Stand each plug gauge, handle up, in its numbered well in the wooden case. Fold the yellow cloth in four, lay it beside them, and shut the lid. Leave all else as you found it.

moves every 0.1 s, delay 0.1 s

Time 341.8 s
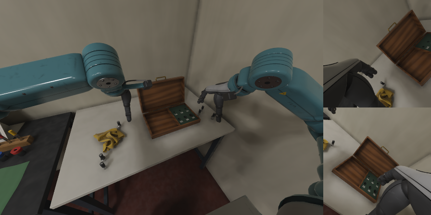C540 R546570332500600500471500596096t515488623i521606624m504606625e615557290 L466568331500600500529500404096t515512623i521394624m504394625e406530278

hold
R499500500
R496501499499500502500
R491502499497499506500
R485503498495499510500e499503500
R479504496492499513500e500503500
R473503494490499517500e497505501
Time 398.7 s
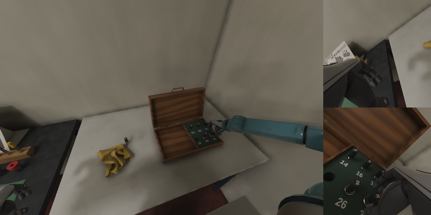C540 R583644358500600500488500599046t515516625i524577626m507577625e620559282 L378623270494600507563509423036t515478624i524428625m506428625e367543190

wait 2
R500499500
R500493500
R499485500
R495473500500499500500
R487466499500498500500
R468474497500495500500
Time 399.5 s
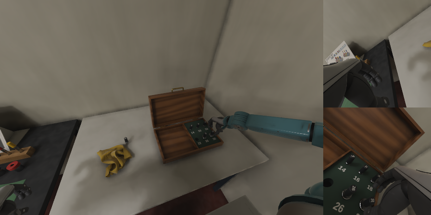C540 R581636358500600500487500599046t515516625i524577626m507577625e621556281 L378623270494600507563509423036t515478624i524428625m506428625e367543190

R449487496500493500500
R439496496499492500500
R437498496500491500500
R438499495500491500500e477523522
R438499494500491501500
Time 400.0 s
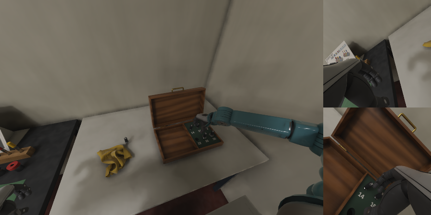C540 R553631357501600500473500596046t515516625i524577626m507577625e616562287 L378623270494600507563509423036t515478624i524428625m506428625e367543190

R438499495500491501500
R438499495500491500500
R438499495500491500500
R438499494500491500500
R438500494500491500500e457514521
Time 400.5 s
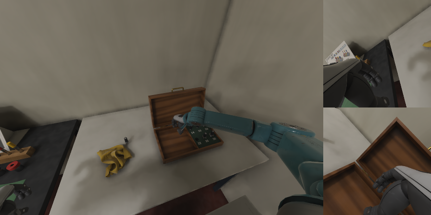C540 R520630354500600500458500591046t515516625i524577626m507577625e599574299 L378623270494600507563509423036t515478624i524428625m506428625e367543190

R438499495500491500500e454510519
R439499495500491500500e452509516
R438499495500491501500e451508513
R438500495500491501500e449505511
R438499495501491500500e448502509
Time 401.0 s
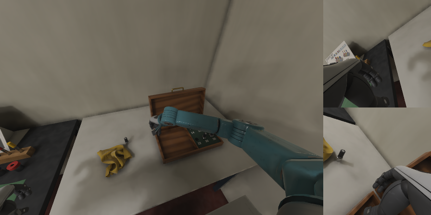C540 R487630352500600500444500583046t515516625i524577626m507577625e574580309 L378623270494600507563509423036t515478624i524428625m506428625e367543190

R439499495501491500500e446499506
R439499494500492501500
R439498495500492501500
R441500495500492500500
R451506496501493500500
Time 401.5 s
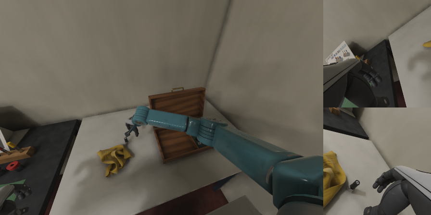C540 R455629350500600499431501573046t515516625i524577626m507577625e544579311 L378623270494600507563509423036t515478624i524428625m506428625e367543190

R464513497501495501500
R481516498500497501500
R494515499
R501510500
R501504500
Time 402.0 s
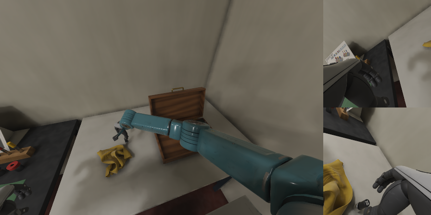C540 R442636348500600500427501568046t515516625i524577626m507577625e527578307 L378623270494600507563509423036t515478624i524428625m506428625e367543190

hold
hold
R500505500t500507500i500494500m500494500
R501510500t500513500i500488500m500489500
R501518500t500513500i500487500m500488500e497500498
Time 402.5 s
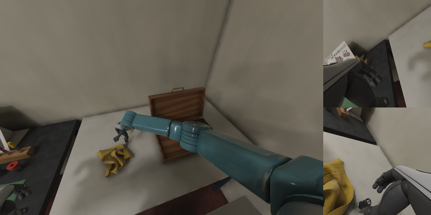C540 R442638348500600500427500568040t515519625i524574626m507574625e527579306 L378623270494600507563509423036t515478624i524428625m506428625e367543190

R500523500t500512500i500487500m500488500e495499499
R500520500t500502499i500498499m500499499e495499498
R501513500t501505498i499497499m500497499e497500498
R501506500t501510497i499495498m500495498e499500499
Rt501511498i499493499
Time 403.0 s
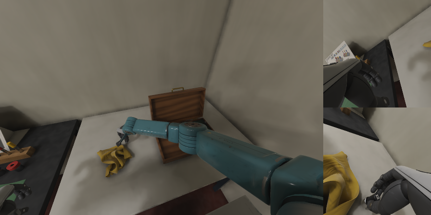C540 R442646348500600500427500568016t515532624i524562625m507563625e525579305 L378623270494600507563509423036t515478624i524428625m506428625e367543190

hold
Rt500508498m499495499
hold
Rt500506498i500498499
Rt500505499i500499500m500496499
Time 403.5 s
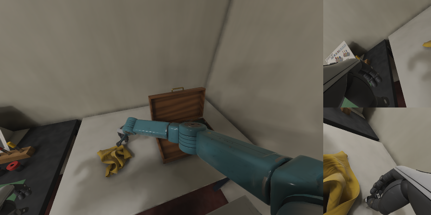C540 R442646348500600500427500568010t516535624i523558625m506562625e525579305 L378623270494600507563509423036t515478624i524428625m506428625e367543190

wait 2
R500495500t500506498i500498499m500496498e502495504
R500486500t500507498m500495498e505492508
R500471500t500508497i499497499e509488511
R504460500t500509497i499497499m500494498e515486514
R519459501500503500500e529487518
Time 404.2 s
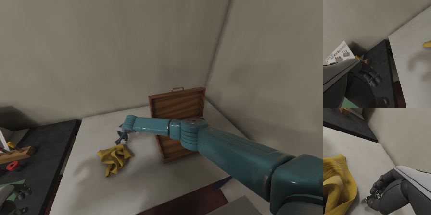C540 R442640348500600500427500568010t516535624i524558625m506562625e527576308 L378623270494600507563509423036t515478624i524428625m506428625e367543190

R537466502500507500500
R552480503500509500500
R560493502500510500500
R562500502499511499500
R562500502499511499500e555500499
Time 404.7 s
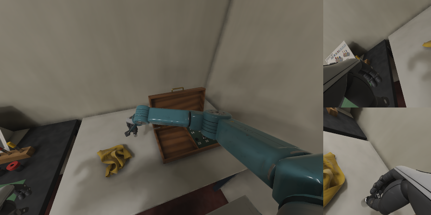C540 R462626349500600501435499576010t516535624i523558625m506562625e550574315 L378623270494600507563509423036t515478624i524428625m506428625e367543190

R562500502500511500500e555497496
R563501502500511500500e554496491
R563501502499511499500e551495488
R562500502499511499500e549492485
R561500502499511500500e547490483
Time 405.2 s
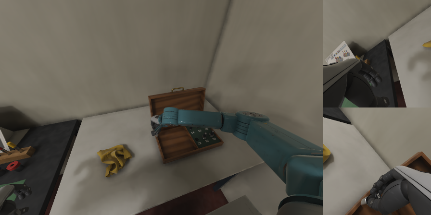C540 R495626350500600500452499588010t516535624i523558625m506562625e579573311 L378623270494600507563509423036t515478624i524428625m506428625e367543190

R561499503500511500500e546488480
R561500502500511500500e544486478
R562500502500511499500e541483476
R562500502500511499500e538480474
R560500502500511500500
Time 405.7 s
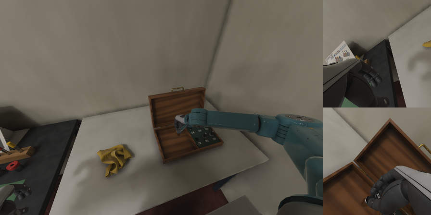C540 R528626350500600500471500596010t516535624i523558625m506562625e603566300 L378623270494600507563509423036t515478624i524428625m506428625e367543190

R555502502500510500500
R548506501499508500500
R533514501499505499500
R518522501500503499500
R506523501m500493497
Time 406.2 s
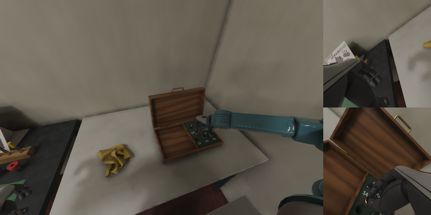C540 R554629351500600500486500599010t516535624i523558625m506562625e616558288 L378623270494600507563509423036t515478624i524428625m506428625e367543190

R501518500
R499509500
hold
hold
R501504499
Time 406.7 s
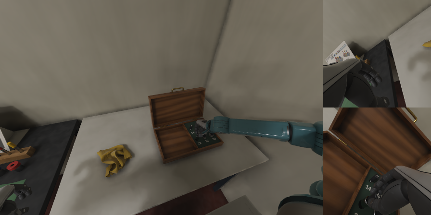C540 R556637351500600500487500599010t516535624i523558625m507562625e615561288 L378623270494600507563509423036t515478624i524428625m506428625e367543190

R501509499
R500512499
R500513500
R500512500
R500510500
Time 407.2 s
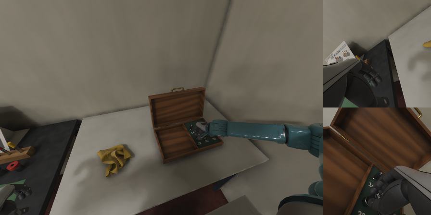C540 R556642350500600500487500599010t516535624i523558625m507562625e614563288 L378623270494600507563509423036t515478624i524428625m506428625e367543190

R500506500
hold
hold
R500500500t499506498i500498500m500495498 Lt500503500i500497500m501497500
Rt500502499i500499500m500498499 Lt500504500i500496500m501496500
Rt500499500i500501500m500501500
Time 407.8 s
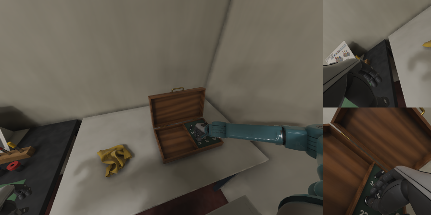C540 R556644351500600500487500599010t516535624i524558625m507562625e614564288 L378623270494600507563509423036t515479624i524427625m506428625e367543190

Rt500499500i500502500 Lm500498500
Rt500499500i500503500m500502500
Rt500498500i500503500m500503500
Rt500494500i500506500m500506500
Rt500488500i500512500m500510500
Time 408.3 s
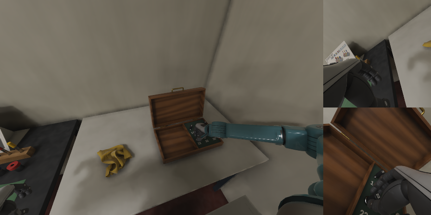C540 R556644351500600500487500599015t515532624i524561625m507564625e614564288 L378623270494600507563509423043t515482624i524424625m507424625e367543190

Rt500487500i500514500m500511500
Rt500490500
hold
hold
hold
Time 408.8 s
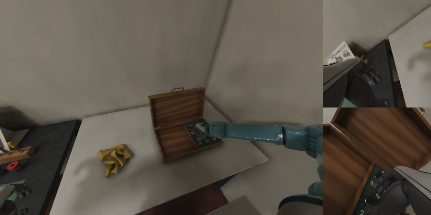C540 R556644351500600500487500599043t515518624i524576625m507577625e614564288 L378623270494600507563509423043t515482624i524424625m507424625e367543190

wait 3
R500499500
R500494500
R499487500
R498475499 L502500502500501500500
R495466496500499500500 L507501507499503500500
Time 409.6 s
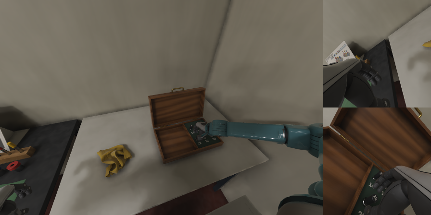C540 R556641350500600500487500599044t515518624i524576625m507577625e614563288 L378623270494600507563509422043t515482624i524424625m507424625e367543190

R484470490500496500500 L520503521498508499500
R474481484500494500500 L533505535497513498500
R468490481500493500500e494503508 L539506542497516498500
R468493480500493500500e491505510 L540506542497517498500
R471494482500493500500 L536505537497515498500
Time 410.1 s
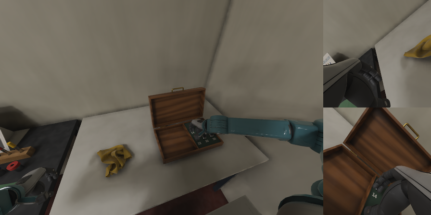C540 R545629343501600501479500598044t515518624i524576625m507577625e615560289 L393625285497600503546504411043t515482624i524424625m507424625e365549204

R475496484499494500500 L531504532498513498500
R482498489499496500500 L522503522499509499500
R489498493500497501500 L513502513499505499500
L506501506
R499500499 L502500502500501500500
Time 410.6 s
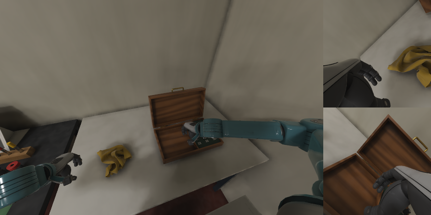C540 R535627337500600500470500595044t515518624i524576625m507577625e611563293 L406627298500600499530500405043t515482624i524424625m507424625e366556222

hold
hold
hold
B502503500
B507512500
B516524500
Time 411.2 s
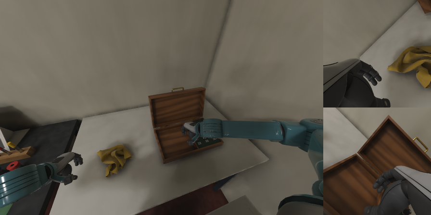C540 R534627337500600500470500596044t515518624i524576625m507577625e611563293 L405627298500600500529500404043t515482624i524424625m507424625e366556222

B524536500
B529544500
B531547500
B531546499
B528542499
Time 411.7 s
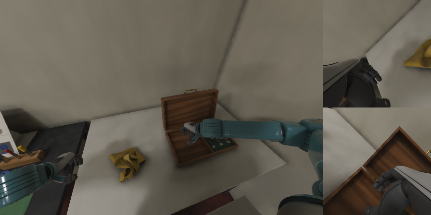C540 R535627337500600500470500596044t515518624i524576625m507577625e611563292 L406627298500600500529500404043t515482624i524424625m507424625e366556222

B523534500
B515524500
R502500499500500500500 B507511500
hold
hold
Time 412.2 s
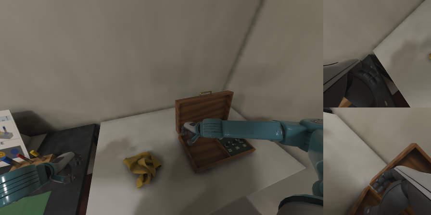C540 R535627337500600500470500596044t515518624i524576625m507577625e612563292 L406627298500600500529500404043t515482624i524424625m507424625e367555222

hold
hold
hold
hold
R497500498500497500500t500498501i500501501m500501500
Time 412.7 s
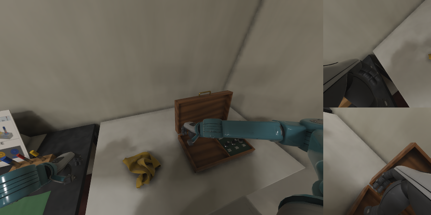C540 R535627337500600500470500596044t515518624i524576625m507577625e611563293 L406627298500600500529500404043t515482624i524424625m507424625e366556222

R492501495500494500500t500497501i500503501m500503500
R485501490500488500500t500497500i500503500
R479502486500483500500
R473502482500478500500
R469503480500474500500
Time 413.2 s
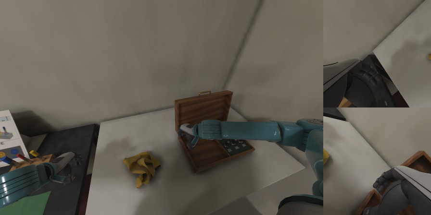C540 R529628334500600500455500589050t515515624i524579625m507579625e610564294 L406627298500600500529500404043t515482624i524424625m507424625e366556222

R467503479500473500500
R468503480500474500500
R471502481499476501500
R475502484499480501500
R482501489500486500500
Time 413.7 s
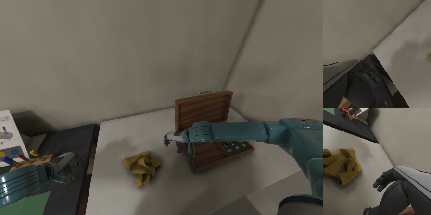C540 R512629323500600500420500560050t515514624i524579625m507580625e603568299 L406627298500600500529500404043t515482624i524424625m507424625e366556222

R489501493500491500500e492499507
R495500496
hold
R500500500500500500500
hold
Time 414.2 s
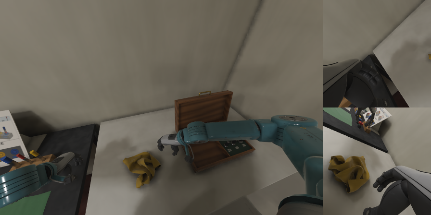C540 R507630320500600500412500547050t515514624i524579625m507580625e600568302 L406627298500600500529500404043t515482624i524424625m507424625e366556222

hold
R496502498
R491505495
R482509490
R475512487
R472514485
